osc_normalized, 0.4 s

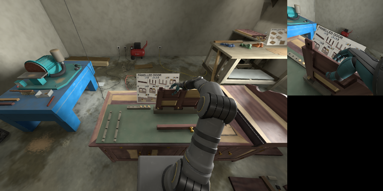R 593 -62 274, -5 45 -89, 100 8 -2, 39, tips 13 14 104, 20 65 105, 5 65 105. Base. Head 0 45. Camera 22 158 806, 71 0 -71, 0 -100 0

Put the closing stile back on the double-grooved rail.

[-0.347, -0.021, 0.219, -0.078, -0.010, -0.001, 0.03, 0.000, 0.000, 0.000, 0.000, 0.000, 0.000, 0.000, 0.000, 0.000, 0.000, 0.000, 0.000, 0.000, 0.000]
